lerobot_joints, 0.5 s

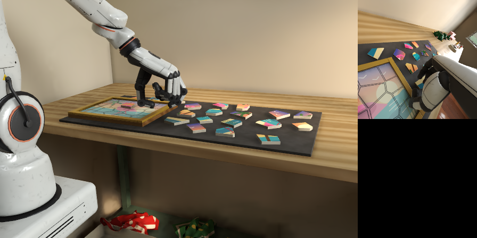R joints 3 -8 129 -59 57 74, 495 -129 42, 0 1 -100, 41 -91 -1, 21, tips 24 37 155, 24 96 157, 9 62 105, -14 57 93, -30 56 85. Torso joints 358. Camera -385 -569 309, 88 38 -29, 39 -92 -3
{"j1.pos": 3.2, "j2.pos": -7.7, "j3.pos": 129.1, "j4.pos": -59.2, "j5.pos": 57.4, "j6.pos": 74.3, "grip.pos": 16, "thumb_x.pos": 24.3, "thumb_y.pos": 36.6, "thumb_z.pos": 154.6, "index_x.pos": 24.1, "index_y.pos": 96.3, "index_z.pos": 156.5, "middle_x.pos": 8.8, "middle_y.pos": 61.8, "middle_z.pos": 105.3, "ring_x.pos": -13.9, "ring_y.pos": 57.0, "ring_z.pos": 93.4, "little_x.pos": -30.0, "little_y.pos": 55.7, "little_z.pos": 84.7, "t1.pos": 358.4}

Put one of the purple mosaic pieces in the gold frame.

{"j1.pos": 25.8, "j2.pos": -13.6, "j3.pos": 134.7, "j4.pos": -42.8, "j5.pos": 33.9, "j6.pos": 44.1, "grip.pos": 15, "thumb_x.pos": 24.1, "thumb_y.pos": 35.8, "thumb_z.pos": 154.7, "index_x.pos": 24.1, "index_y.pos": 96.1, "index_z.pos": 156.5, "middle_x.pos": 8.8, "middle_y.pos": 61.9, "middle_z.pos": 105.5, "ring_x.pos": -13.9, "ring_y.pos": 57.1, "ring_z.pos": 93.5, "little_x.pos": -29.6, "little_y.pos": 55.7, "little_z.pos": 84.7, "t1.pos": 358.4}
